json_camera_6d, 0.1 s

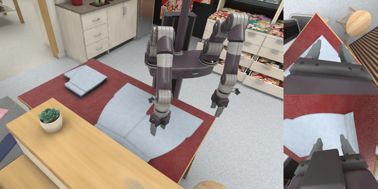R 83 178 965, -5 76 65, -76 39 -52, 59. L 426 93 1095, -5 75 65, 2 66 -75, 60. Base. Camera 907, 5 -76 -65
{"right": {"position": [0.083, 0.178, 0.965], "rotation": [0.645, 0.522, -0.558, -0.762, 0.388, -0.518], "gripper": 0.059}, "left": {"position": [0.426, 0.093, 1.095], "rotation": [0.999, 0.021, 0.050, 0.024, 0.656, -0.754], "gripper": 0.060}, "base": [0.000, 0.000, 0.000]}

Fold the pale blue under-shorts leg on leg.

{"right": {"position": [0.074, 0.201, 0.961], "rotation": [0.678, 0.505, -0.534, -0.733, 0.411, -0.541], "gripper": 0.059}, "left": {"position": [0.413, 0.100, 1.109], "rotation": [0.992, 0.111, -0.056, -0.115, 0.647, -0.753], "gripper": 0.060}, "base": [0.000, 0.000, 0.000]}
